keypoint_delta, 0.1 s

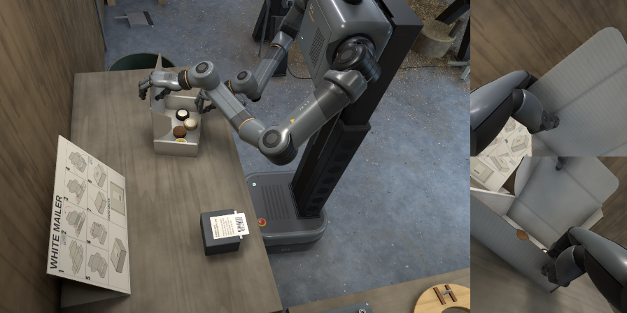R -30 1044 1037, -35 94 -2, -93 -35 -6, 0, tips 16 38 122, 24 51 124, 6 50 123, -13 49 122. L -201 858 914, -48 88 2, 88 48 -3, 30, tips 16 -24 124, 26 -70 125, 6 -70 125, -15 -70 121. Base. Camera 1105, 8 79 61, 99 -10 0

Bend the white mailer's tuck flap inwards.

R501508500501501501501502501t504532484i498476487m500492495r500495498 L504511500476490500488488500t500500500i500500500r500500500 B500500500
